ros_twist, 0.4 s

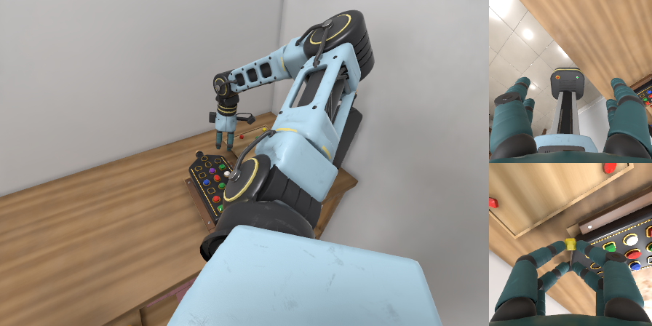R 263 -619 98, 13 2 -99, -26 97 -1, 13, tips 18 -15 131, 19 15 131, -19 10 130, -19 -10 130. L 445 -37 347, 0 0 -100, 0 -100 0, 112, tips 19 66 131, 19 -66 131, -19 -66 131, -19 66 131. Base. Head -77 44. Camera 70 -83 565, 15 -70 -70, -98 -22 0

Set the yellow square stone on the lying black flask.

right_twist: {linear: {x: 0.005, y: 0.217, z: -0.002}, angular: {x: 0.02, y: 0.00, z: 0.56}}
right_gripper: {position: 0.000}
right_thumb: {thumb_x: 0.000, thumb_y: 0.000, thumb_z: 0.000}
right_index: {index_x: 0.000, index_y: 0.000, index_z: 0.000}
right_middle: {middle_x: 0.000, middle_y: 0.000, middle_z: 0.000}
right_ring: {ring_x: 0.000, ring_y: 0.000, ring_z: 0.000}
left_twist: {linear: {x: 0.000, y: 0.000, z: 0.000}, angular: {x: 0.00, y: 0.00, z: 0.00}}
left_gripper: {position: 0.112}
left_thumb: {thumb_x: 0.000, thumb_y: 0.000, thumb_z: 0.000}
left_index: {index_x: 0.000, index_y: 0.000, index_z: 0.000}
left_middle: {middle_x: 0.000, middle_y: 0.000, middle_z: 0.000}
left_ring: {ring_x: 0.000, ring_y: 0.000, ring_z: 0.000}
cmd_vel: {linear: {x: 0.000, y: 0.000}, angular: {z: 0.000}}
head: {pan: 0.00, tilt: 0.00}
